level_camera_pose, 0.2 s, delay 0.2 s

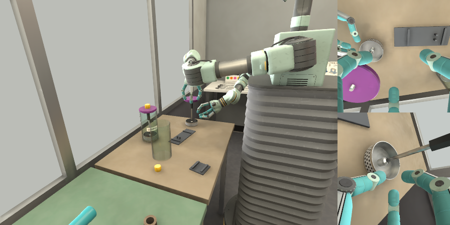R 196 451 1180, -86 50 8, -16 -43 89, 28, tips 0 -22 146, 19 11 147, -19 11 147. L 123 308 1077, -2 100 0, -14 0 -99, 76, tips 0 51 147, 38 -22 147, -38 -22 147. Base. Camera 520, -2 34 94, 100 5 0
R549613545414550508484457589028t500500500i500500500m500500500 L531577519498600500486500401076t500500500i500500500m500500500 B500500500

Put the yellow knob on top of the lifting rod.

R549613545414550509484457589028i499499500 L528588490498600499496499400049t500482500i489506500m511506500
